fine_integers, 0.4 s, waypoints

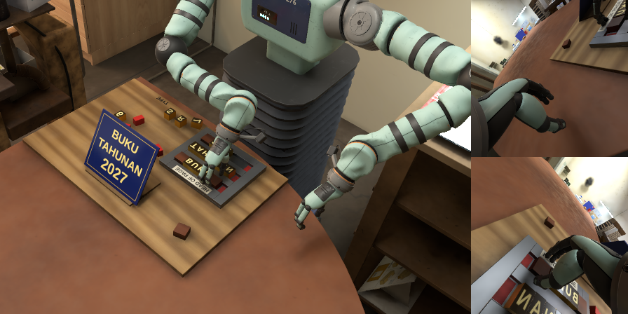R 440 97 793, 2 1 -100, 100 -1 2, 39, tips 12 13 105, 17 64 105, 3 64 105. L 409 372 838, 0 0 -100, -97 26 0, 42, tips 13 -12 105, 18 -67 106, 3 -67 106. Base. Camera 1137 648 1771, -58 -41 -71, -64 76 9
44021,9672,79317,22294,22017,303,3869,1246,1286,10476,1741,6409,10545,306,6420,10491,40899,37168,83816,-19118,24902,10,4248,1267,-1181,10473,1789,-6697,10562,338,-6681,10550,0,0,0

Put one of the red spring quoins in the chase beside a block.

44124,7791,81173,22290,22010,292,4251,1257,1061,10470,1738,6641,10535,310,6582,10483,40889,37103,83820,-19179,24857,24,4276,1277,-1177,10474,1781,-6759,10552,341,-6688,10546,2,61,-3
